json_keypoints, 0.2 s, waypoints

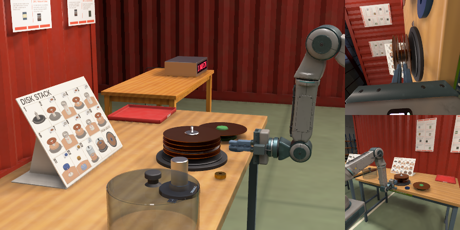R 654 -186 64, 98 -20 -3, -2 1 -100, 5. Base. Camera 667 1349 547, 12 -96 -24, -99 -12 0
{"arm": {"points": [536.1, -161.7, 66.6, 653.8, -186.1, 75.8, 653.3, -185.8, 51.2]}, "base": [0.0, 0.0, 0.000]}

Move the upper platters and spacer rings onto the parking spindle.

{"arm": {"points": [545.3, -164.4, 61.1, 663.5, -185.0, 74.6, 663.5, -185.1, 47.4]}}
